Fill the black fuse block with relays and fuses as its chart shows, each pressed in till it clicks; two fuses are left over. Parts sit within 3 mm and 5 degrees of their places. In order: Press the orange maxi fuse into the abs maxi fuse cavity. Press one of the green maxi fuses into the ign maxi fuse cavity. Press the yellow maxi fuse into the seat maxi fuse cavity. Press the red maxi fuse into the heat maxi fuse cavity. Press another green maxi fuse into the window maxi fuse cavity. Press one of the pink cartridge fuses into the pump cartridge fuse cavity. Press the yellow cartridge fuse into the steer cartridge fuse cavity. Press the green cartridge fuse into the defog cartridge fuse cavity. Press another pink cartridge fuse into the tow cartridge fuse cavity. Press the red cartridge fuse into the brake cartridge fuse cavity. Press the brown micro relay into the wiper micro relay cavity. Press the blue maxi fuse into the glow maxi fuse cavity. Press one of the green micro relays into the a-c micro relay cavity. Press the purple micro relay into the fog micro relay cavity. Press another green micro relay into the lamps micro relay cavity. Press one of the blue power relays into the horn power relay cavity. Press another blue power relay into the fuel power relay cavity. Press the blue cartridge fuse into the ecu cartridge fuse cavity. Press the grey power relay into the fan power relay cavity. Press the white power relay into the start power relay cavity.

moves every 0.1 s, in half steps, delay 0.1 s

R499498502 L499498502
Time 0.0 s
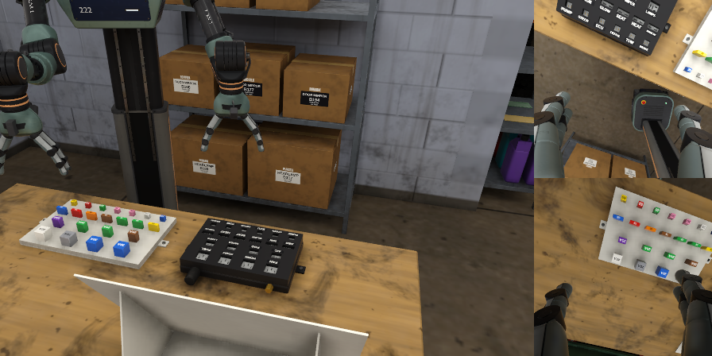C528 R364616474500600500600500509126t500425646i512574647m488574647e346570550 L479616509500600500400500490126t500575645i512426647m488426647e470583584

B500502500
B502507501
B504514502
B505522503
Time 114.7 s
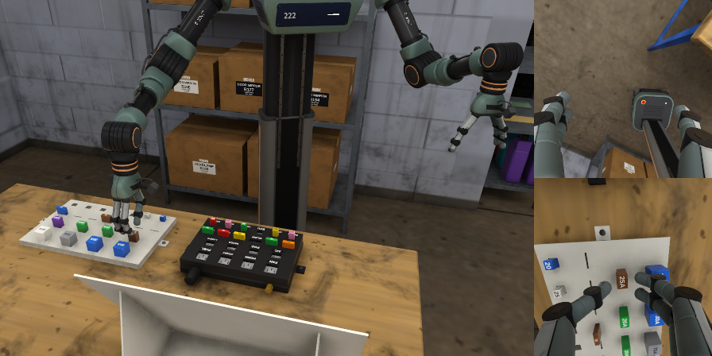C528 R417654472498600494474493404029t500477646i512523646m488522647e431575552 L644615517500600500403500475126t500575645i512426647m488426647e624583589

R501524502t500505500m500494500
R502510501t500505500i500495500m500494500
R501502504t500505500i500495500m500494500
Rt500505500i500495500m500494500
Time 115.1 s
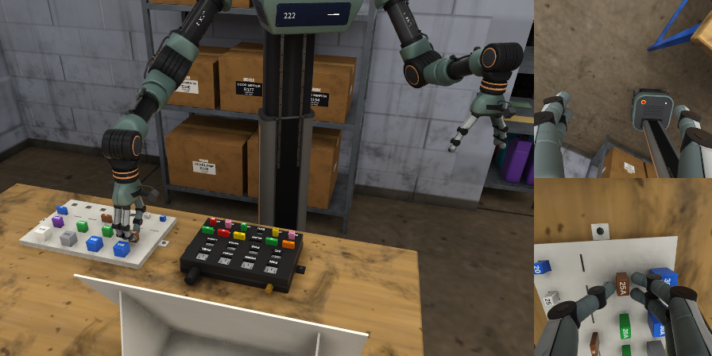C528 R417659472498600494474493404017t500482646i512518646m488516647e433575550 L644615517500600500403500475126t500575645i512426647m488426647e624583589

Rt500500499i500495500m500499499
Rt500504498i500498499m500496498
Rt500509497i500496498m500493497
Rt500513495i500493497m500490497
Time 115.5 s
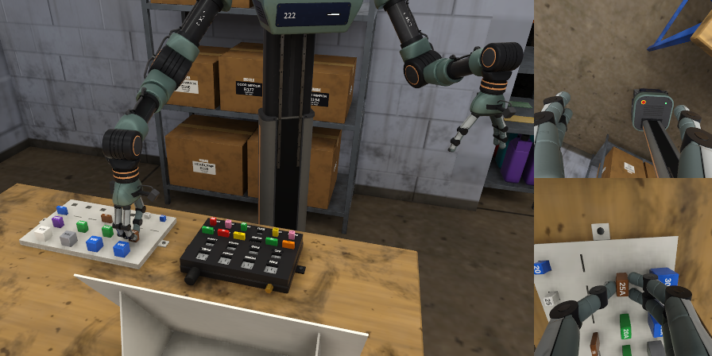C528 R417659472498600494474493404013t500483646i512514647m488514647e433576550 L644615517500600500403500475126t500575645i512426647m488426647e624583589

R501490502i500492497m500490496
R501482502t500512495i500491497
R501474502
R501470504
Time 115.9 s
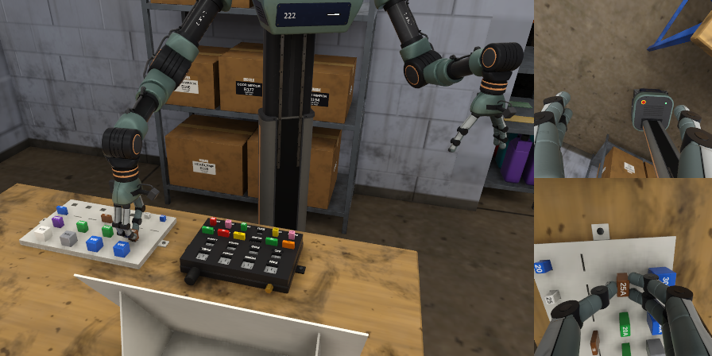C528 R417658472498600493474493404011t500485645i512514646m488513647e432575551 L644615517500600500403500475126t500575645i512426647m488426647e624583589

R501478502
hold
hold
hold
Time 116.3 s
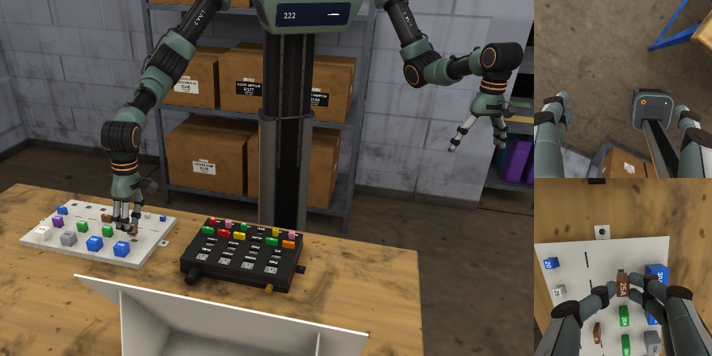C528 R417654472498600494474493404011t500485645i512514646m488513647e430575552 L644615517500600500403500475126t500575645i512426647m488426647e624583589

R501496504500498500500
R501494504
R507478502
R518462499
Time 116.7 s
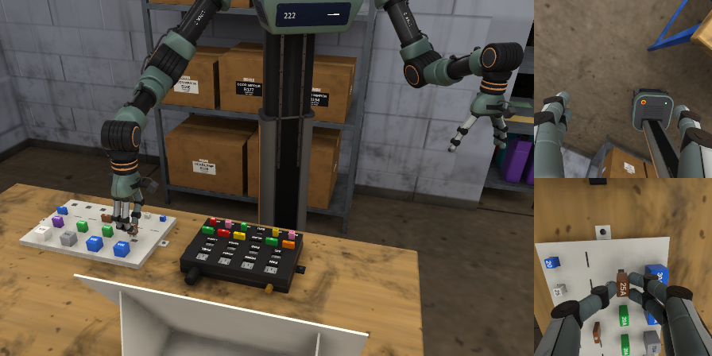C528 R417653472498600494475493403011t500485645i512514646m488513647e430575552 L644615517500600500403500475126t500575645i512426647m488426647e624583589

R544450493
R569450487
R587466482500498500500
R598482479502496499500
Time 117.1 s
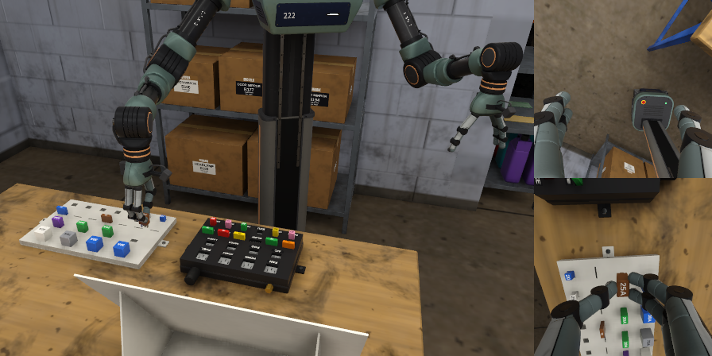C528 R428644470498600493475493403011t500485645i512514646m488513647e430575553 L644615517500600500403500475126t500575645i512426647m488426647e624583589

R602492479
R601496480499498498500
R603498481499496498500
R597498483
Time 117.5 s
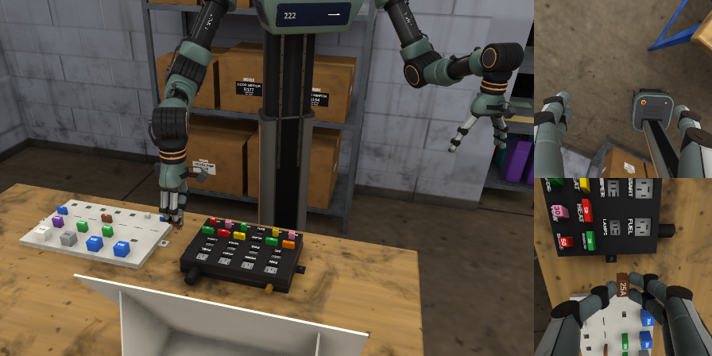C528 R450642465499600494477494403011t500485645i512514646m488513647e444581549 L644615516500600500403500475126t500575645i512426647m488426647e624583589

R601500480500498500500
R599502481500498500500
R589512484
R573522486
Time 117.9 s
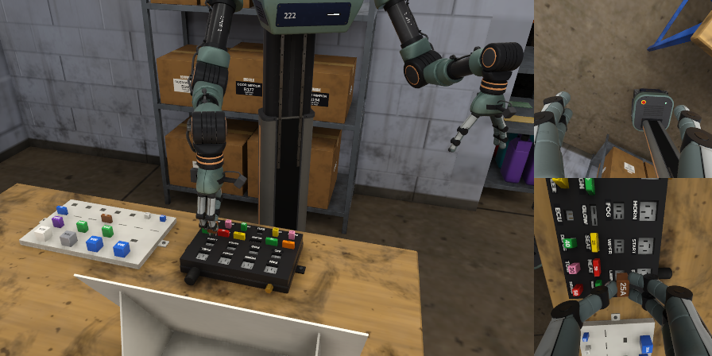C528 R472643460499600494479494402011t500485645i512514646m488513647e461583543 L644615517500600500403500475126t500575645i512426647m488426647e624583589

R544528493
R518526499
R502516501
hold
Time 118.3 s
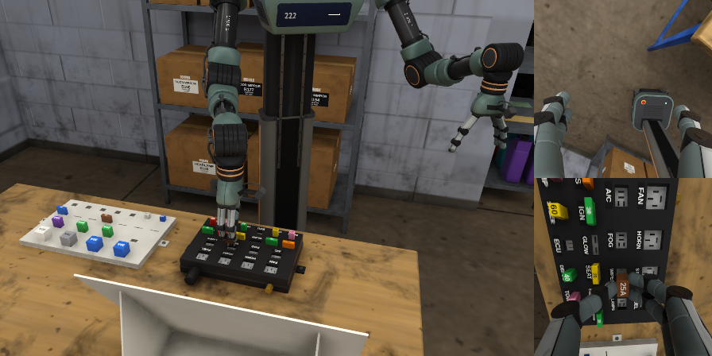C528 R480649458499600495479494402011t500485645i512514646m488513647e470582541 L644616517500600500403500475126t500575645i512426647m488426647e624583589

hold
hold
R501506502
R499512504
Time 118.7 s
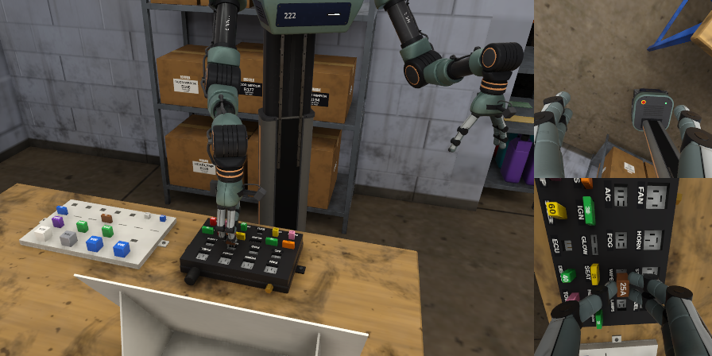C528 R480650458499600494479494402011t500485645i512514646m488513647e470582540 L644615517500600500403500475126t500575645i512426647m488426647e624583589

R499508502
R499506502
R501508502
R499510504
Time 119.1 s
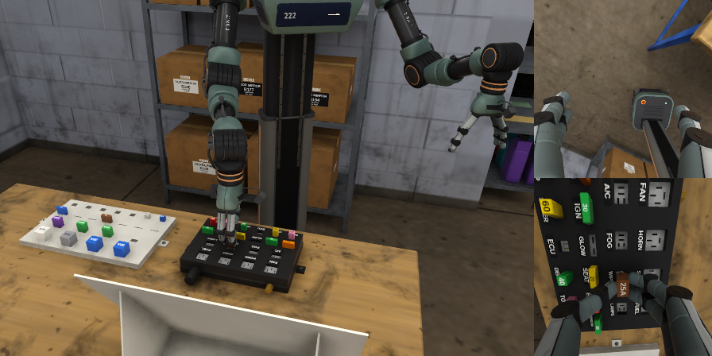C528 R480652458499600494479494402011t500485645i512514646m488513647e470582540 L644615517500600500403500475126t500575645i512426647m488426647e624583589

R499508502
hold
hold
hold
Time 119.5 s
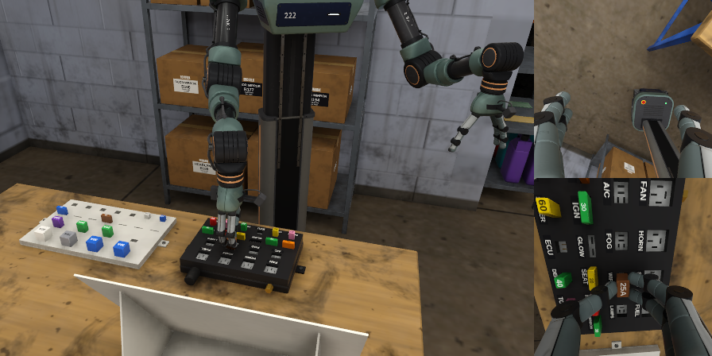C528 R480653458499600494479494402011t500486645i512514646m488513646e470582540 L644615517500600500403500475126t500575645i512426647m488426647e624583589

R497512505t500517492i500486494m500486495
R498522507t500522489i500483492m500482493
R498526507i500482492
R496526507m500482492
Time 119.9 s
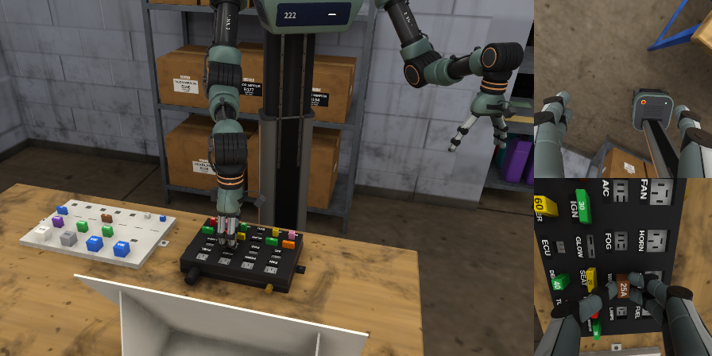C528 R480654458499600493479493402010t500487644i512514646m488513646e471582540 L644615517500600500403500475126t500575645i512426647m488426647e624583589

R496524507
hold
Ri500483493m500481492
hold
Rt500516493i500487496m500486495
R497508505t500506498i500496499m500495499
R499498502t500499500i500501500m500501500
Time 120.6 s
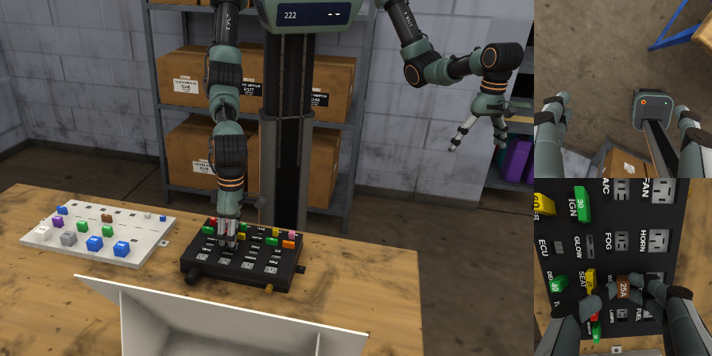C528 R480655458499600493479493402010t500486644i512514646m488513646e471581539 L644615517500600500403500475126t500575645i512426647m488426647e624583589

R499496502t500498500i500502500m500502500
R499492502t500497500i500503500m500503500
R499480504t500497500i500504500m500504500
R499468504t500495500i500504500m500505500
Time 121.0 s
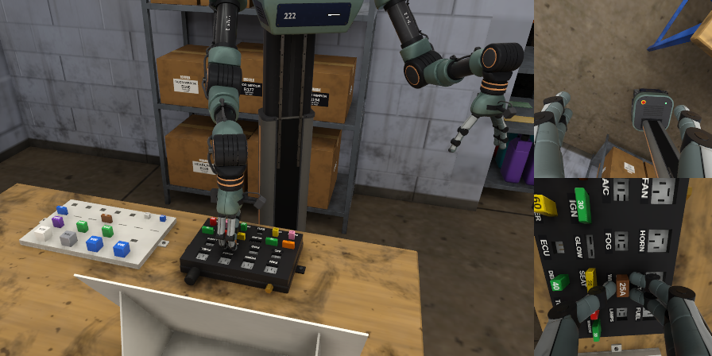C528 R480654458499600494479494402017t500483645i512517646m488516647e471582540 L644616516500600500403500475126t500575645i512426647m488426647e624583589

R499458502t500496500m500504500
R499452502m500503500
R499460502i500501500
R499474502
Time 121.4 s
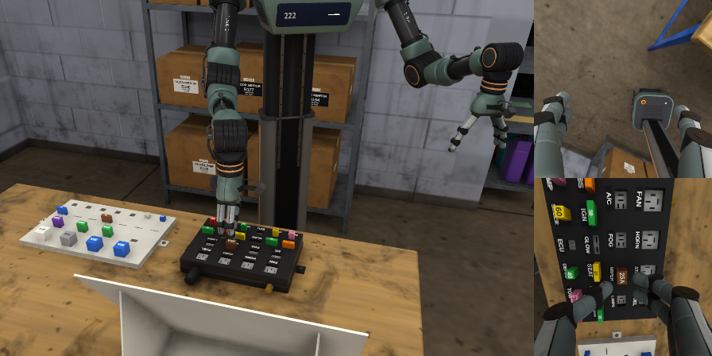C528 R480645459499600494479494402025t500478645i512520646m488520647e469582541 L644615517500600500403500475126t500575645i512426647m488426647e624583589

hold
R500494500
hold
hold
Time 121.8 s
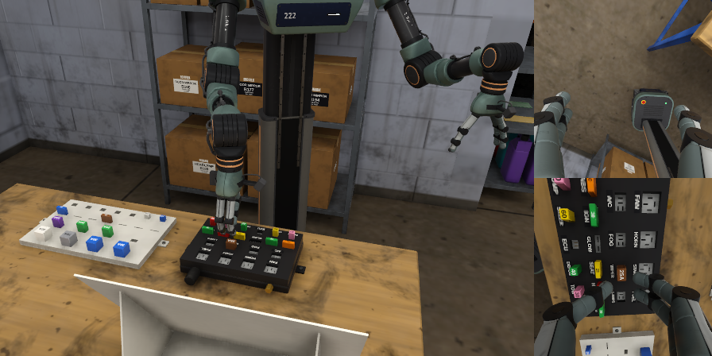C528 R480643458499600494479494402025t500478645i512520646m488521647e469582541 L644615517500600500403500475126t500575645i512426647m488426647e624583589

B501499500
R499498502 B505492495
B513480488
B520470483
